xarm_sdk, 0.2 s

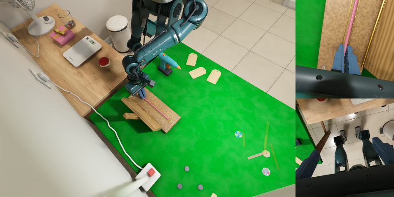R 351 18 356, 0 0 -100, 0 -100 0, 110. L 499 424 36, 7 21 -98, 100 0 7, 5. Camera 665 723 704, -23 -36 -90, -70 70 -10
right.set_servo_cartesian([351.0, 17.8, 355.8, -179.9, -0.1, 0.0])
right.set_gripper_position(850)
left.set_servo_cartesian([499.4, 424.2, 36.4, 176.0, -12.1, 90.8])
left.set_gripper_position(36)

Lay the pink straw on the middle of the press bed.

right.set_servo_cartesian([352.0, 18.6, 355.4, -180.0, 0.0, -0.1])
left.set_servo_cartesian([499.4, 424.3, 32.4, 176.0, -12.0, 90.8])
left.set_gripper_position(0)
